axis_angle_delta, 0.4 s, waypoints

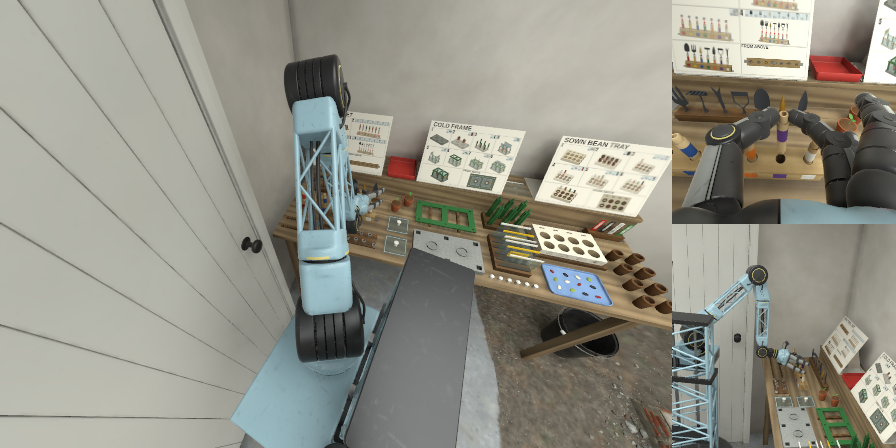R 242 -644 175, 19 -95 -25, -98 -20 0, 8, tips 0 -18 176, 30 99 174, 0 14 178, -30 100 174. Base. Head -63 49. Camera -25 133 873, 30 -59 -75, -89 -45 0

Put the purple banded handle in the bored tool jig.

position: -0.1 0.0 -2.8; rotation: 0.96 0.27 0.00 2.6; gripper: 0.0; thumb: 0.0 0.4 -0.2; index: 0.0 -0.4 0.2; middle: 0.0 -0.6 -0.2; ring: 0.0 -0.5 0.2
base: 0.0 0.0 0.0
head: 0.1 0.0
